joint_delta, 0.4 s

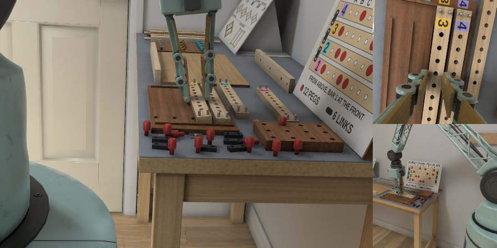R joints 18 46 101 -15 31 -4, 779 -293 49, 0 -14 -99, -1 -99 14, 27. Torso joints 105. Camera -285 -147 327, 94 -12 -32, -10 -99 6

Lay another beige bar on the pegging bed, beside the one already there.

R500501500502500498515
